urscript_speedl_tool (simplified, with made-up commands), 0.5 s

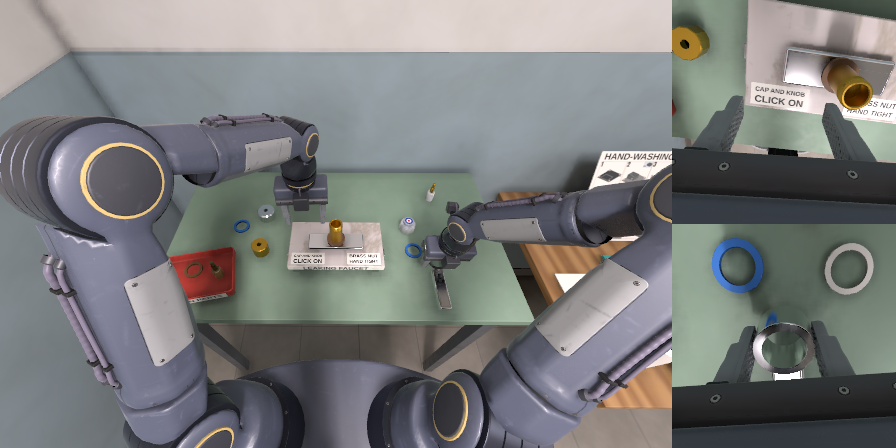R 266 649 374, 0 98 17, 100 0 -2, 48. L -74 520 422, 0 100 0, 100 0 5, 72. Base. Head 0 52. Camera 693, 0 79 61, 100 0 0

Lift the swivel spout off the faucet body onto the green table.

right: speedl(in_tool([-0.009, 0.012, 0.037, 0.00, 0.01, 0.00]), a=5)
right: rq_move(166)
left: speedl(in_tool([0.014, 0.137, 0.097, 0.00, 0.01, 0.11]), a=5)
left: rq_move(89)
set_base([0.000, 0.000, 0.000])
set_head([0.00, 0.00])
